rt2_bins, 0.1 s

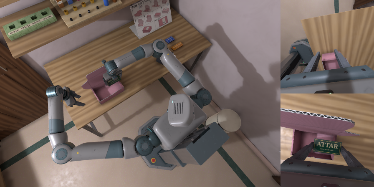R 607 119 125, 20 -1 -98, -6 -100 0, 114. L 598 406 146, -2 -26 -97, 100 -6 0, 62. Base. Camera 41 302 1205, 30 -24 -92, -61 -79 1

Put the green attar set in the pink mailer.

0 129 139 122 128 128 128 43 128 128 128 128 128 128 131 128 128 128
